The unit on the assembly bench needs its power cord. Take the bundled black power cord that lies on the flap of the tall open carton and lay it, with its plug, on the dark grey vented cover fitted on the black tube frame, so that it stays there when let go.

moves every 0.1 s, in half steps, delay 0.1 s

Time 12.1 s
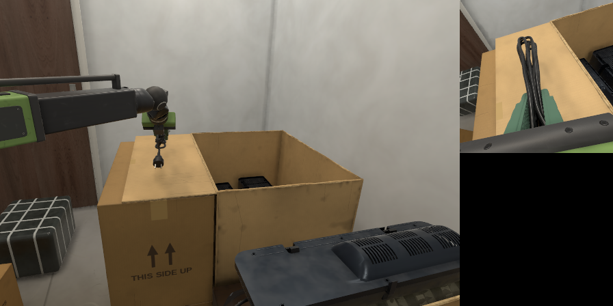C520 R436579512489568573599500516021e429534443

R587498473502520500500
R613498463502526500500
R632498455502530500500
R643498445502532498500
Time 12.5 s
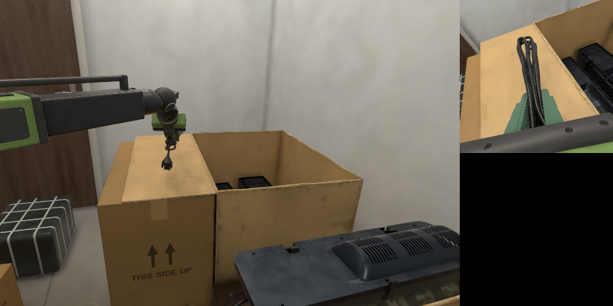C520 R449579507496568574600500505021e435534439

R646498441502534498500
R645498435502534498500
R643498431502534500500
R642498425502534500500
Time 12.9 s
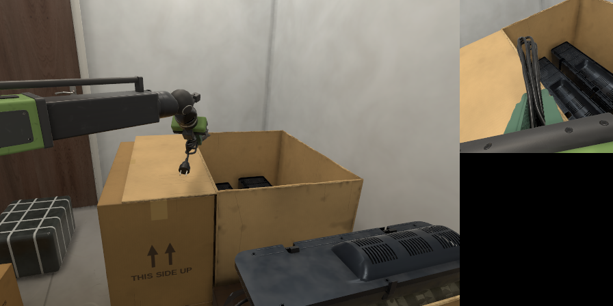C520 R473579498510567573599500487021e448534432

R639498422502534500500
R636498416502534498500
R633498413502534498500
R631498409502534498500
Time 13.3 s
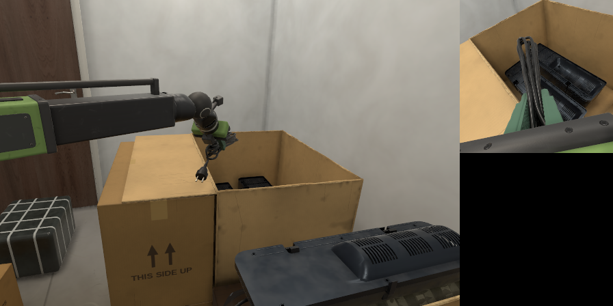C520 R495579486523567570595500469021e460534423

R628498405502534498500
R625498402502534498500
R622498396502534498500
R618496393500534500500
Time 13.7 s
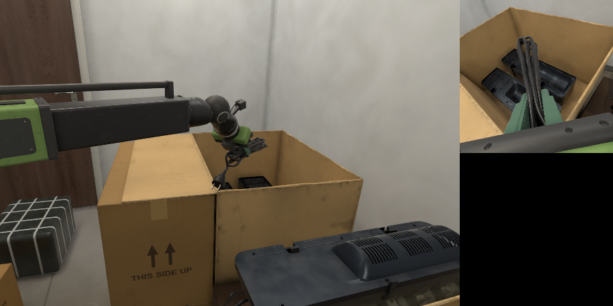C520 R518579468537567565587500451021e473534410

R616496391500534500500
R611496388500534498500
R608496384502534498500
R604496381502534498500
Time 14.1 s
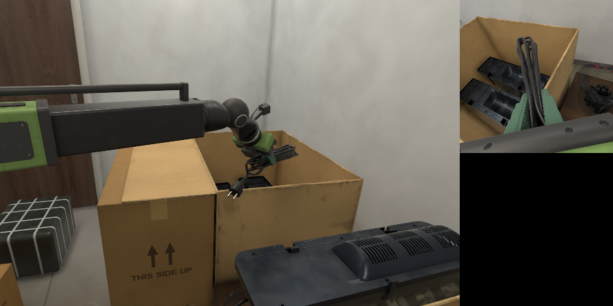C520 R534579453546567558578500438021e481534402

R603496377502534498500
R598498374502532498500
R594498373502532498500
R590498369500532498500
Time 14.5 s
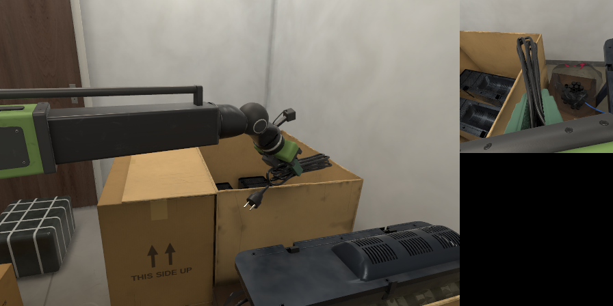C520 R553579431557566548564500423021e492534387

R587496366500534498500
R583496364500534498500
R578494361500532498500
R574494360500532498500
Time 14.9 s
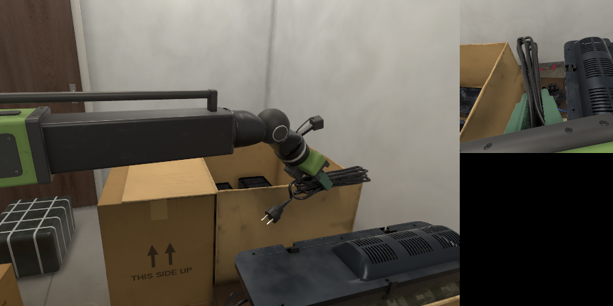C520 R566579409565566537550500413021e500534375

R570496360500532498500
R561496366500530498500
R553496380500528498500
R537496407500522498500
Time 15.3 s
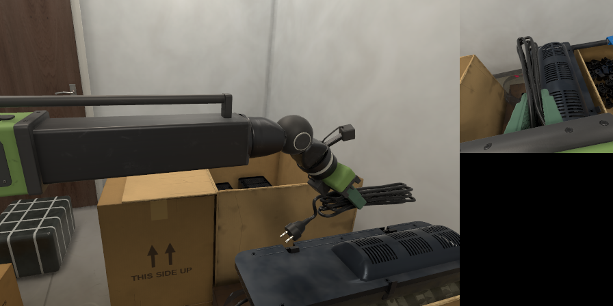C520 R577578388570566527535500406021e506534363

R526496435500516498500
R514496463
hold
hold
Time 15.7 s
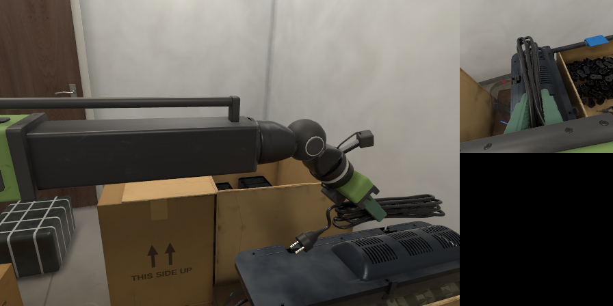C520 R580578379572566522529500404021e508534358

hold
hold
hold
hold
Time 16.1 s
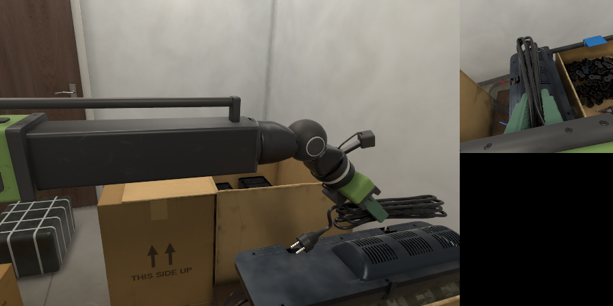C520 R580578379572566522529500404021e508534358

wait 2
R498500500
R498514500e498516500
R498532500e498534500
R500552500e500550502
R500564500e505558503
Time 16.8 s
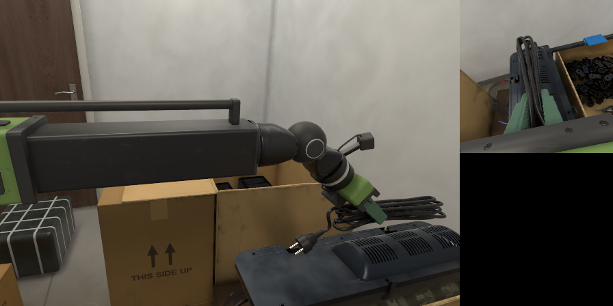C520 R580581379572566522529500404021e508538358

R500570500e505560503
R498566500e502560502
R498554500e496560499
R498534500e496542499
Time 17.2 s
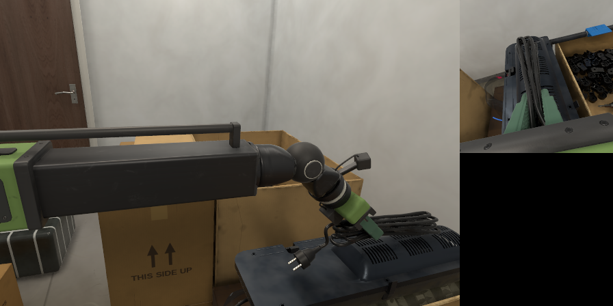C520 R580592379571567521529500404021e508548358

R500516500
hold
hold
hold
